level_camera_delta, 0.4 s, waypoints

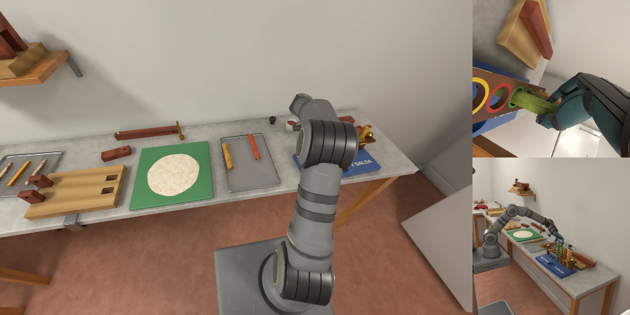R 389 480 529, 67 59 -45, 54 2 84, 11, tips 13 23 105, 13 55 106, 6 37 57. Base. Head -10 50. Camera 630, 0 77 64, 100 0 0

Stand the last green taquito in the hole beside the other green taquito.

R500518500500500500489t500505499i500496499m500500500 B500500500 E500500
